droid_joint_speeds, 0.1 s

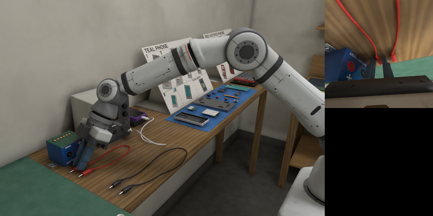R joints -31 45 72 33 44 -66, 652 453 17, 13 52 -84, -97 23 -1, 16. Torso joints 331. Camera 65 828 454, 57 -73 -37, -79 -61 0

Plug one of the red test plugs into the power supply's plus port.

[0.00, 0.00, 0.00, 0.00, 0.00, 0.00, 1.00, 0.000]
